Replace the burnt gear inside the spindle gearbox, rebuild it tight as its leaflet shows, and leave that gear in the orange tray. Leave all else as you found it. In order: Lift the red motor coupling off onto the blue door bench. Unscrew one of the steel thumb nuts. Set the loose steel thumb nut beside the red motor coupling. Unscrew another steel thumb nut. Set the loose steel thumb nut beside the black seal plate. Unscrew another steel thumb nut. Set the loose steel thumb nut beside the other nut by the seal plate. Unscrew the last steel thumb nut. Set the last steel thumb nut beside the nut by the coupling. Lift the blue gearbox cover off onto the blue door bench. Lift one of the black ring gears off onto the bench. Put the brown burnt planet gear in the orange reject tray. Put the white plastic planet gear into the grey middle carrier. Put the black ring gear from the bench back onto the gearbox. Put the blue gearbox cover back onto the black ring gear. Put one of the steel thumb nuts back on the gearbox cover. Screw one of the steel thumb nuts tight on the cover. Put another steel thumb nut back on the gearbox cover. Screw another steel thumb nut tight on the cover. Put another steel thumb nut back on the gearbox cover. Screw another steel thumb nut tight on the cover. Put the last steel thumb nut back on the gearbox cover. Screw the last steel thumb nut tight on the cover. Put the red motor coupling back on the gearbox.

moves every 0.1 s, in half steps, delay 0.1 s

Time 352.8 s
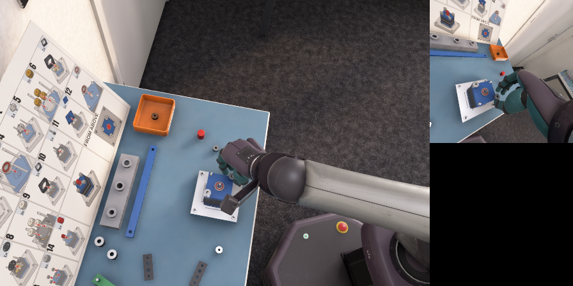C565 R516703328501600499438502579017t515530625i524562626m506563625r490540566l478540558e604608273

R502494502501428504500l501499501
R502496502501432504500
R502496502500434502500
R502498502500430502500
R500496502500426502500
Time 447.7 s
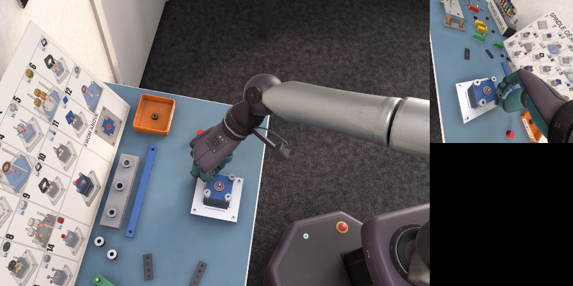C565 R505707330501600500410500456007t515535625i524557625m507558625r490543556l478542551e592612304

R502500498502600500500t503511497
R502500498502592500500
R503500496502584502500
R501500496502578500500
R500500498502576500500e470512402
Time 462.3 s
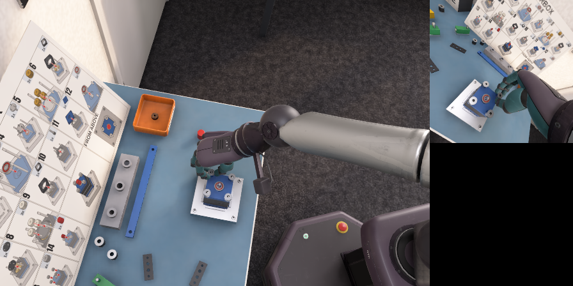C565 R505707330501600500401501512007t515535624i524557626m506558625r490540558l479540553e596609293

R500498498502582500500t501505498i498495498m500496498r499501498l500501499e480508406
R500498500502580500500
R500498500502588498500
R502498500502596498500m500497499r500502499l500501499e430566339
R502496500502608498500
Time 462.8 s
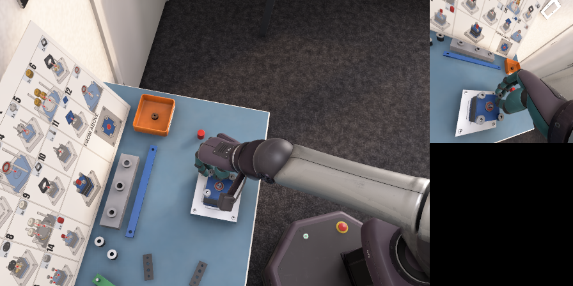C565 R505707330500600499425501566007t515535624i523557625m506558625r490541556l478541551e593610274

R502494500502624500500
R502494500504640501500
R500496500504650499500
R500496500502654498500
R500498500500656498500
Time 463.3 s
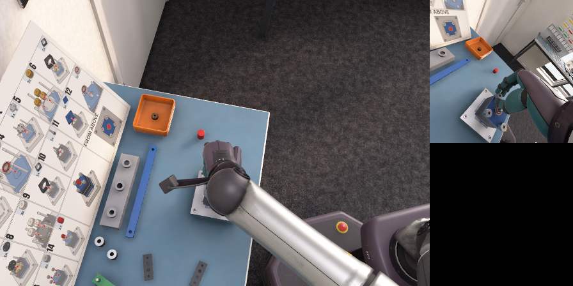C565 R505706330499600500508500600008t515534624i523557625m506558625r490543556l478542551e572634244

R500498500500656500500
R502500500498656498500
R502500500498648498500
R502498502496608497500
R502498500496562497500t501505499i500496499m500498500
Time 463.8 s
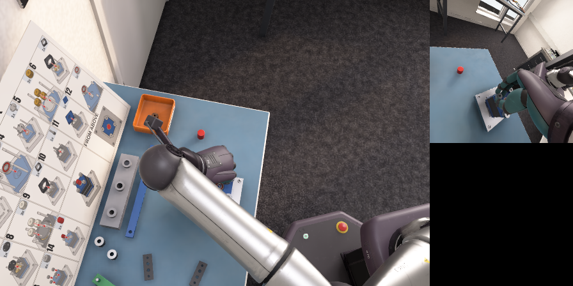C565 R505707330499600501592500540008t515535624i523557625m506558625r490543556l478542551e549655255

R504496501496528499500t500502500i500499500m500499500
R504494501498512502500t500499500i500501500m500501500
R502484500t500497500i499503500m500503500e502486513
R502474500500494500500e513468509
R502474500500452500500m500502500e533450476
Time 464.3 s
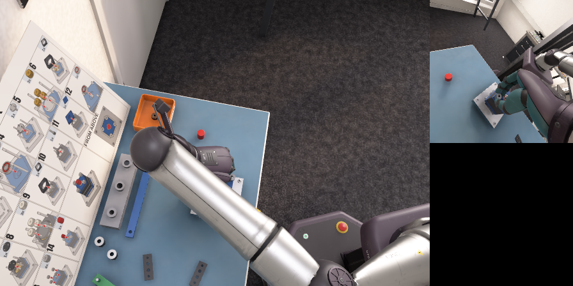C565 R505705330500600500598500521012t514532624i523559626m506560626r490543556l478542551e545657264

R502484500500404500500t500501500i500503500m500502500r500499502l500499501
R502492498500366500500t501500500r500498504l500499503
R502496498500348500500r500497505l500499504
R502498498500342498500r500499506l501498506
R502500500502342498500
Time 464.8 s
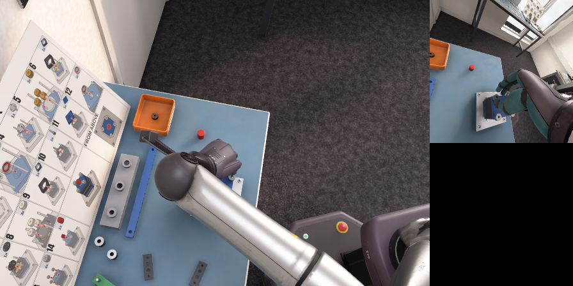C565 R505702330499600499558501581016t515532624i523562625m506562626r490540560l478541554e557644252

R502500500502342500500r500500502l500500503
R502502500502344500500r500500502l500500502
R502502498502356500500r500500502
R502502498502368502500r500500502
R502500498501382504500r500500502
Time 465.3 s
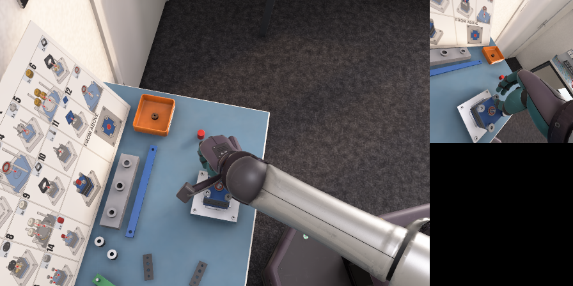C565 R505703330502600498456502590016t515532624i523562626m506562626r490541565l478540559e583619257

R502496500501396504500l501499501
R502494500501408504500
R502492502501416504500
R502494502501418504500
R502494502501414504500
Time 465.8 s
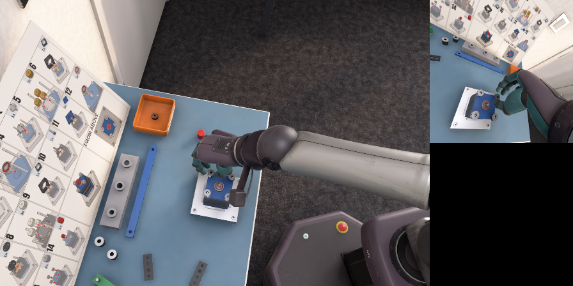C565 R505703330502600499408502540016t515532624i523562626m506562626r490540566l479539560e597608283

R502494502499410504500
R500496502499406504500
R500496502498388502500
R498498500498368502500e435532573
R500498502498352502500
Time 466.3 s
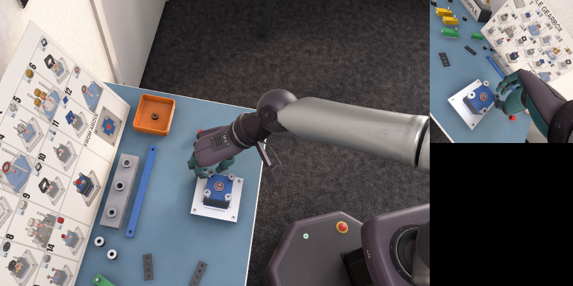C565 R505703330502600501404502474016t515532624i523562626m506562626r490540566l479539560e597609297

R500498502497346504500
R504498503496344501500
R504498503496342499500
R504500503496342499500
R504500503498342500500
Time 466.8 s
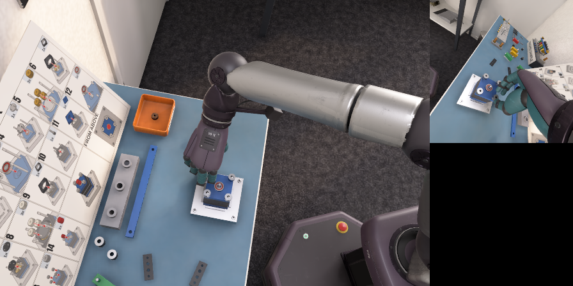C565 R505702330500600501479501402016t515532624i523562626m506562626r490540566l479539560e579620313

R504500503498342498500
R504500503498348498500e422566493
R502512500499388496500
R502522500498436498500
R502524498500474498500
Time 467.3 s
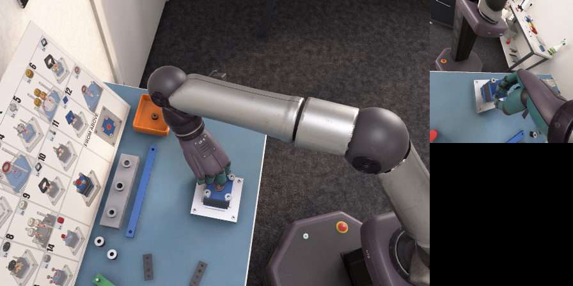C565 R505704330499600500570500429016t515532624i523562626m506562626r490540566l479539560e563633316

R502514500
hold
hold
hold
Rt500503501i501495500m500495500
R502500498500508500500m500494500
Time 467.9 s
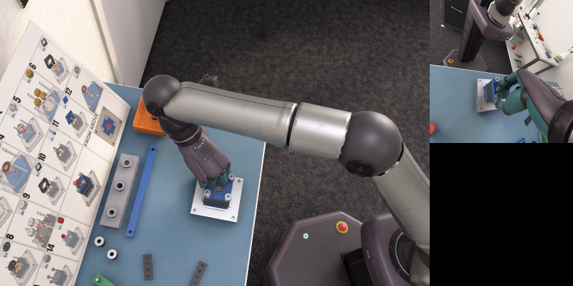C565 R505706330500600500575500433016t515532624i523562626m506562626r490540566l479539560e561635316

R504500499500550500500t500504500i500494500
R504500501500596500500t500506500i500498500m500500499
R504500501500632500500t500505498i499497499m500497498r500500499l500500499
R504498501500650500500t501509497i499496498m500495497r500500497l500500498
R504498499498656502500t501508497m500493498l501500497
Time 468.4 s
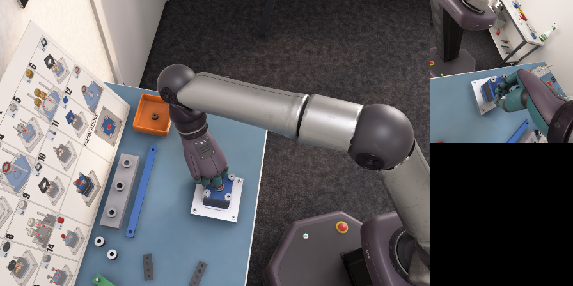C565 R505707330500600501542501409009t515535625i524558626m506559626r490540566l479539560e566631318

R504496499500658502500r500500497
R502496498500658502500m500495498r500500497l501501497e592422437
R502496498500658502500t502508498r500500497
R504496499500658502500r500500497l500500498
R504496499500654502500r500500497l500500498
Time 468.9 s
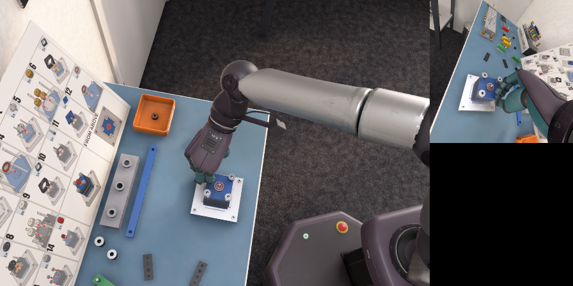C565 R505707330501600500438501422007t515535624i524557625m506557625r490540561l479540555e584616310

R506496499500636502500
R504496499502616502500r500501497l500501498
R504498499502602502500
R502498498502592502500
R502498498502586502500i499496499r499501499l500501499
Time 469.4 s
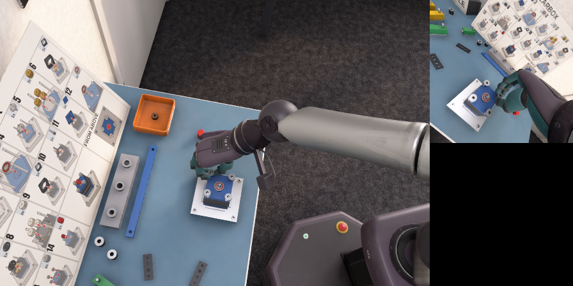C565 R505707330501600499400501504007t515536624i524558625m507558625r490541558l479540553e597608294

R500498498502580500500
R500498498502578500500e471516398
R500498498502584500500r500501499l500501499
R502498500502592498500
R500496500502602498500
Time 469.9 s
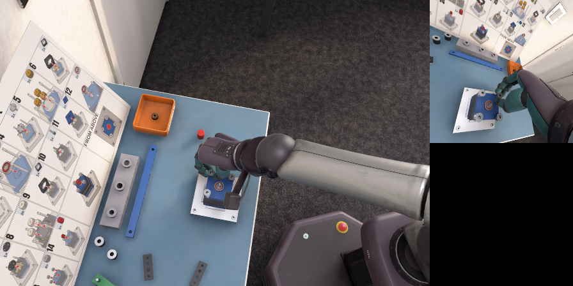C565 R505707330500600498419501559007t515536624i524558625m507558625r490542557l478541552e594610277

R500496500504616499500
R500494500504634499500
R500494500504646499500
R500496500502654498500
R500498500502656498500
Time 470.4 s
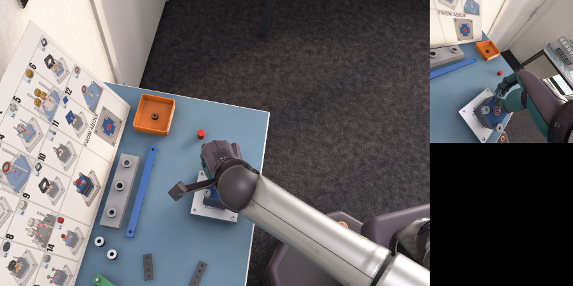C565 R505707330500600499490501600007t515535625i524557625m507558625r490542556l478542551e575629248

R500498500500656498500
R500498500500656498500
R502498500498654498500
R502498502498622498500
R502498500496576497500m499496499r500501500
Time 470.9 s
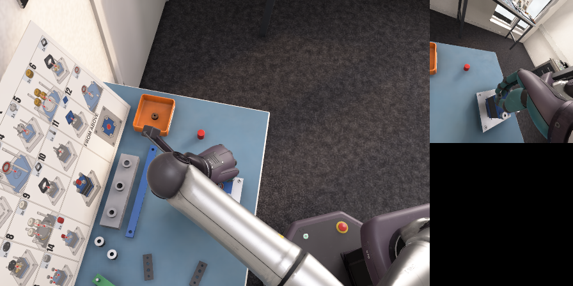C565 R505707330499600501584501553007t515535624i524557625m507558625r490542556l478542551e551651255

R504496501496536497500t501503499i500498499m500498499
R504496501498516500500t500499500i500501500m500501500r500499500
R504486501t500497500i500503500m501503500r500499500e492506509
R502474500500502500500t500496500i500505500m500505500e499498506
R502474500498466500500e515486474
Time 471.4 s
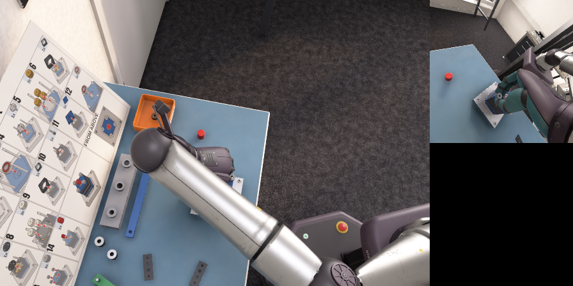C565 R505706330500600500598500521011t515533625i524559625m507559626r490542556l478542551e546655264

R502482500498416500500r500500502l500499501
R502490498500374500500r500500504l500498504
R502496498500352500500r500499503l501497504
R502498498502344500500t500501500r500499506l501499505
R502498500502342498500
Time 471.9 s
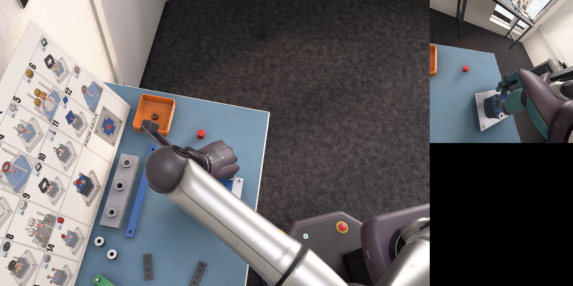C565 R505703330499600499571501570017t515530625i524562625m506563626r490542559l478540554e555647252

R504500501504342501500r500499504l500500503
R504500501502342500500r500500502
R502502498502350500500r500500502l500500502
R502502498502362500500
R500502498502374502500l501500501
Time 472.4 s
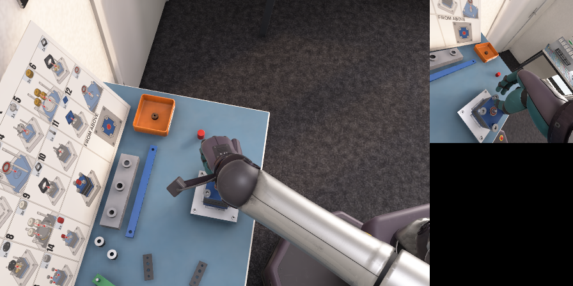C565 R505703330501600498470502595016t515531625i524563625m506563626r490540565l478539558e581622253

R500500500501390504500
R500494500501404504500
R502492500501412504500
R502492500501416504500
R502494500499414504500
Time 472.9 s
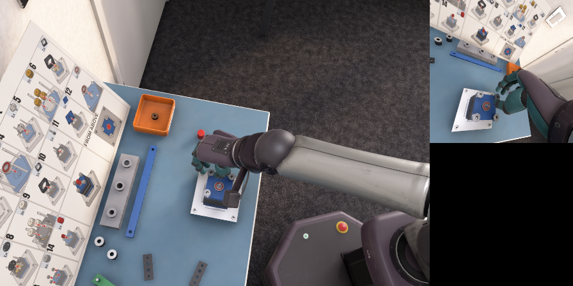C565 R505704330502600499412502547016t515531625i524563625m506563626r490541566l479539559e596608281

R500492500499410504500e498504563
R500494500499406504500
R498496500499390504500
R500496500497370504500
R500498502498354502500
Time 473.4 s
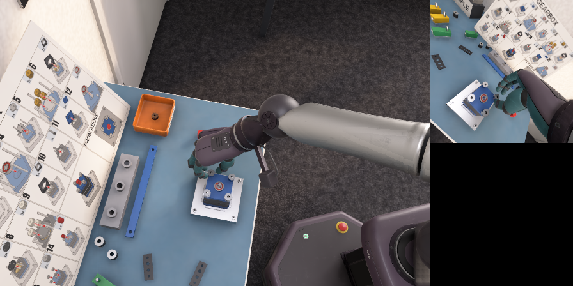C565 R505703330502600501401502484016t515531625i524563625m506563626r490541566l479539559e596609295

R502498502496346501500
R502498502496342501500
R504498503496342499500
R504500503496342499500
R504500503498344500500
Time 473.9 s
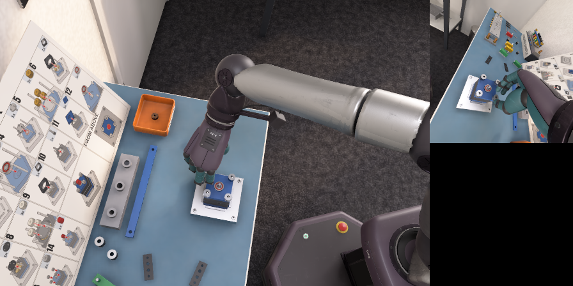C565 R504703330500600501466501406016t515531625i524563625m506563626r490541566l479539559e579620311

R504500501498344498500e411578515
R504500501498346498500
R502508498498382498500
R502520498498430498500
R502522498
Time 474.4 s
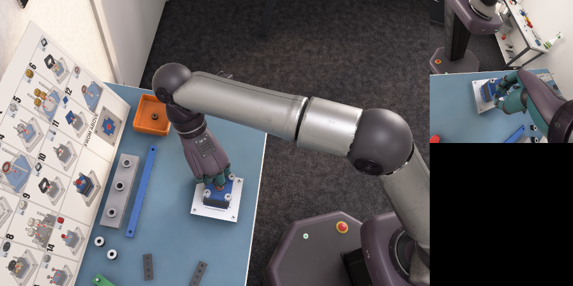C565 R505703330499600500565501424016t515531625i524563625m506563626r490541566l479539559e563633315

hold
hold
hold
hold
R502500500
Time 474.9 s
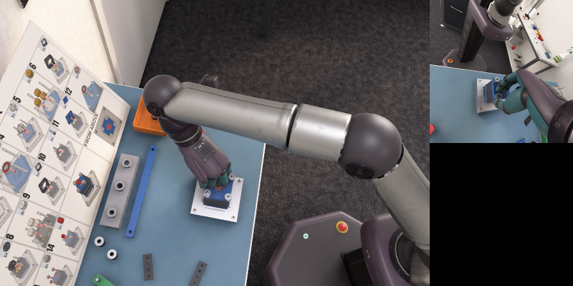C565 R505706330500600500575500433016t515531625i524563625m506563625r490541566l479539559e561635315

Rm500499500
Rt500506500i499495500m500495500
Rm500495500
R502500500500518500500t500506500i500495500m500495500
R502502498502564500500t500500499i500499500m500494500
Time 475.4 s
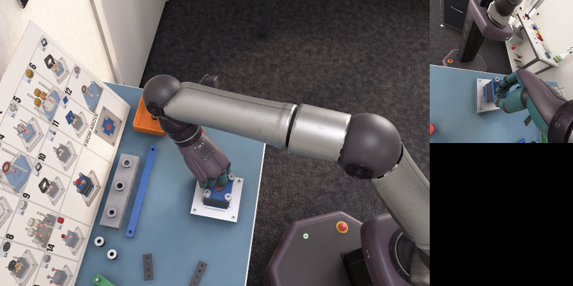C565 R505706330500600500575500433011t515534625i524559626m506559626r490541566l479539559e561635315

R504502501502610500500t501506498i500498499m500498499
R504500501500640500500t501511496i499496498m500497497r500500498l500500498
R504498501498652500500r500500497e576430489
R504496499498656502500t502510497m499496498l501500497
R504496499500656502500r500500497
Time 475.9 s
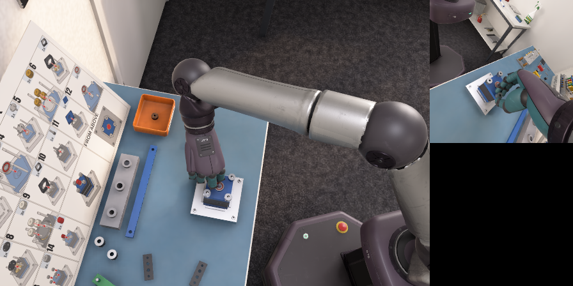C565 R505707331500600501515501401007t513536624i524558625m507558625r490541564l479539558e570628316

R505496497500658502500t503509498r500500497l501501498
R503496496500658502500t503509498i499496499m500497499l500500498
R503496496500658502500r500500497l500500498
R504496499500650502500
R504496499502632502500t503510497i499497499r500501497l500501498
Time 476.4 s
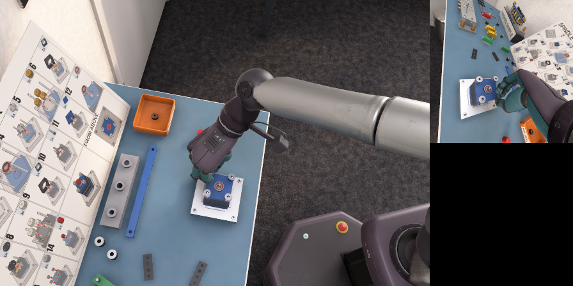C565 R505707330501600500418501443007t514535625i524557625m506557625r490540560l479540555e588613304

R504496499502614502500
R502498498502600502500
R500498498502590502500i499495498r499501498l500501498
R500498498502584502500e494504415
R500498498502580500500
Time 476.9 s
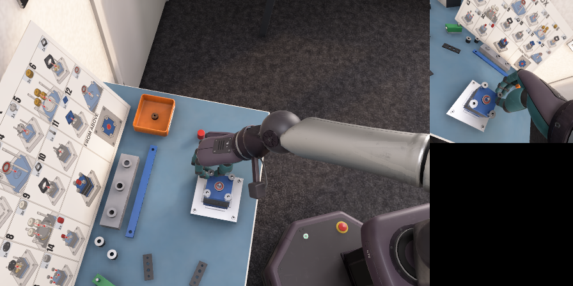C565 R505707330501600499402501522007t514537624i524559625m506558625r490541557l479541552e597608290

R500498498502580500500
R500498500502588500500
R500498500502598500500
R500496500504610499500
R500494500504628499500
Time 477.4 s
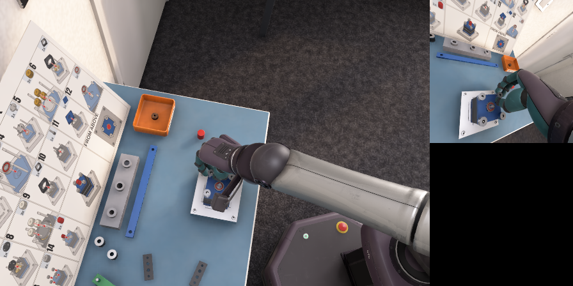C565 R505707330500600498432502573007t515537624i524558625m506558625r490542556l478541551e589614267

R498494500504642499500
R498496502504652501500
R500496502502656500500
R500498502500656498500
R502500502498656498500
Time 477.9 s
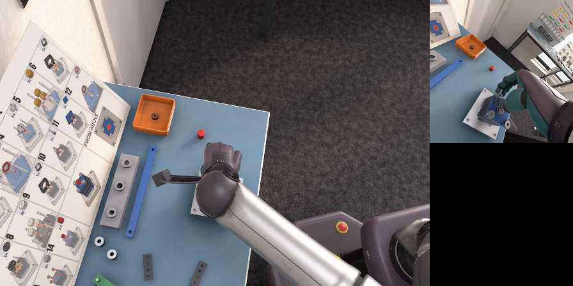C565 R505707330499600500523500597007t515536624i524558625m506558625r490542556l478541551e566640243

R502500502498656498500
R502500502498642498500e408568614
R504500503496600497500
R504498503496556497500t502505498i499497499r500501500
R504498501496526497500t501501500i500499500m500499500r500501500
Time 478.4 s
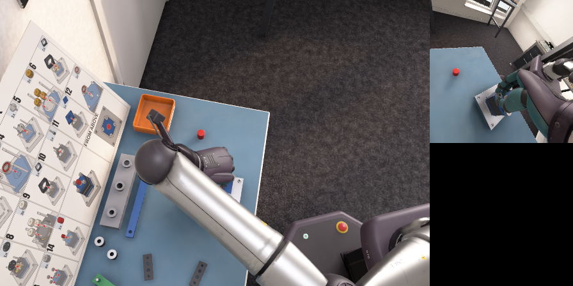C565 R504707330499600501595500532007t515536624i524558625m506558625r490542556l478541551e546657260

R504494501t500499500i500502500m500502500r500499500e500488522
R504482501t500497500i500504500m500504500r500499500e506474520
R502472500498488502500i500504500m500504500
R502476500500442502500i500502500
R502486500500394502500t500498500r500499502l500499501
